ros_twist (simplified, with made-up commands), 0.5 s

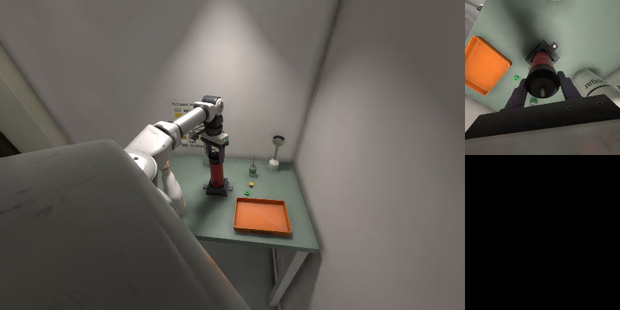R 555 505 1085, -1 0 -100, -14 99 1, 59. Base. Head 46 35. Camera 231 63 1479, 57 59 -57, 72 -69 0

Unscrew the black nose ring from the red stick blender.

twist: {linear: {x: 0.000, y: 0.000, z: 0.000}, angular: {x: 0.00, y: 0.00, z: -0.34}}
gripper: {position: 0.073}
cmd_vel: {linear: {x: 0.000, y: 0.000}, angular: {z: 0.000}}
head: {pan: 0.00, tilt: 0.00}
